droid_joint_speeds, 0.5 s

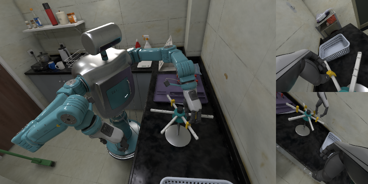R joints 101 61 -60 102 93 -97 13, 490 -309 312, -24 -9 -97, 84 47 -26, 52, tips 15 14 124, 21 80 125, 4 80 125. L joints 111 13 -87 64 85 -62 21, 659 2 274, 0 -3 -100, -83 56 -2, 23, tips 15 -28 124, 24 -66 126, 7 -66 125. Torso joints 225. Base. Camera 782 -398 766, -58 53 -62, 75 65 -14

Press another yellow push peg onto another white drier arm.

[0.00, 0.00, 0.00, 0.00, 0.00, 0.00, 0.00, 0.46, 0.000, 0.000, 0.000, 0.000, 0.000, 0.000, 0.000, 0.000, 0.000, 0.08, 0.81, 0.08, 0.90, 0.12, -0.13, -0.03, 0.77, 0.000, 0.000, 0.000, 0.000, 0.000, 0.000, 0.000, 0.000, 0.000, 0.000, 0.000, 0.000, 0.000]
